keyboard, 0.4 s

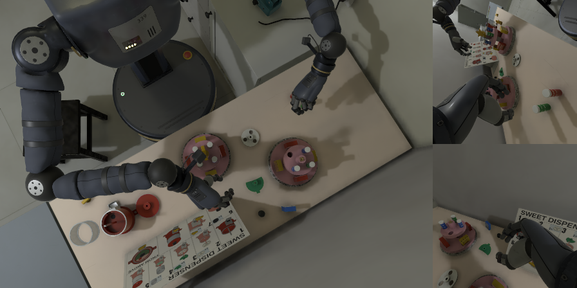R 21 984 1, 46 85 25, 53 -5 -85, 30, tips 15 24 124, 24 69 125, 7 69 125, -10 40 66, -22 39 59. L 299 1081 270, 30 85 -44, 83 0 56, 34, tips 15 -22 124, 24 -71 125, 6 -71 125, -10 -40 66, -21 -39 60. Camera 1201, 0 99 13, 100 0 0

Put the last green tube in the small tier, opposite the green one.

R> a93 f4 s4 L> d10 f28 w29 k1 q11 l1 x1
